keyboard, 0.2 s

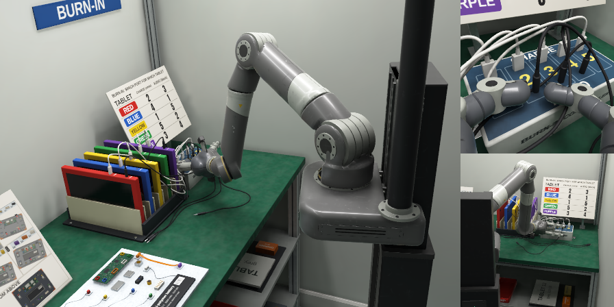R -195 762 1633, -54 25 81, 83 -2 56, 13, tips 0 -19 158, 30 124 158, 0 17 160, -30 125 157. Base. Camera 854, -2 41 91, 100 6 0

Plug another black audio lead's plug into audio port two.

> d1 f1 s1 k5 l4 x1
